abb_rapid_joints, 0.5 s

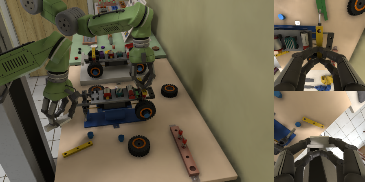R joints -22 -62 23 140 55 -143 -150, 118 -188 141, -14 -8 -99, -66 -73 16, 43, tips 18 -29 146, 18 31 146, -18 7 140, -18 -5 140. L joints -35 -13 67 54 53 -127 -98, 426 -84 177, 2 -17 -99, 100 1 1, 0, tips 18 4 146, 18 -7 146, -18 -5 147, -18 6 147. Torso joints 813. Base. Camera 281 -809 670, 14 80 -58, 99 -17 0
T_ROB_R: MoveAbsJ [-22.0,-62.0,23.4,139.5,55.1,-143.2,-149.5], vmax, fine, tool0;
T_ROB_R: g_MoveTo 43.5;
T_ROB_R: Set_thumb [18.3,-29.0,146.3];
T_ROB_R: Set_index [18.4,30.5,146.5];
T_ROB_R: Set_middle [-18.4,6.8,139.7];
T_ROB_R: Set_ring [-18.4,-4.8,139.7];
T_ROB_L: MoveAbsJ [-34.8,-13.4,67.5,53.6,52.5,-126.6,-98.1], vmax, fine, tool0;
T_ROB_L: g_MoveTo 0.0;
T_ROB_L: Set_thumb [18.2,3.9,145.5];
T_ROB_L: Set_index [18.4,-6.9,145.5];
T_ROB_L: Set_middle [-18.4,-5.5,146.8];
T_ROB_L: Set_ring [-18.4,6.1,147.1];
Set_torso [812.6];
Set_base [0.0,0.0,0.0];

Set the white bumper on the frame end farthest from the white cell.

T_ROB_R: MoveAbsJ [-47.5,-56.8,31.8,134.5,73.7,-156.1,-145.8], vmax, fine, tool0;
T_ROB_R: g_MoveTo 28.9;
T_ROB_R: Set_thumb [18.3,-2.6,137.3];
T_ROB_R: Set_index [18.4,-6.7,132.3];
T_ROB_R: Set_middle [-18.4,-1.3,135.7];
T_ROB_R: Set_ring [-18.4,2.9,136.2];
T_ROB_L: MoveAbsJ [-34.5,-13.6,66.0,53.4,51.6,-124.0,-100.1], vmax, fine, tool0;
T_ROB_L: g_MoveTo 0.2;
T_ROB_L: Set_thumb [18.2,-0.7,143.9];
T_ROB_L: Set_index [18.4,2.5,143.0];
T_ROB_L: Set_middle [-18.4,3.8,142.8];
T_ROB_L: Set_ring [-18.4,-3.5,143.1];
Set_torso [816.2];
